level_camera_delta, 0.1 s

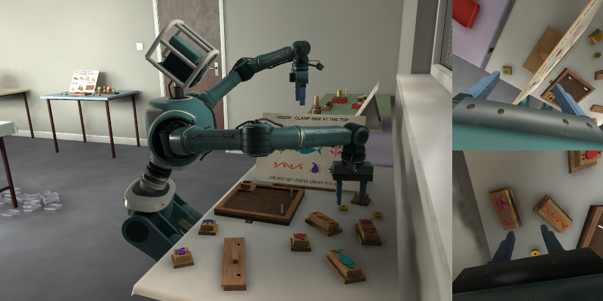R 356 485 1038, -1 100 0, -99 -1 16, 54. L 300 256 1555, 0 100 0, -4 0 -100, 110. Base. Camera 580, -1 29 96, 100 4 0

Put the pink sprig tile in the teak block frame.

R534513468499498499500 L500500500500500500500 B500500500
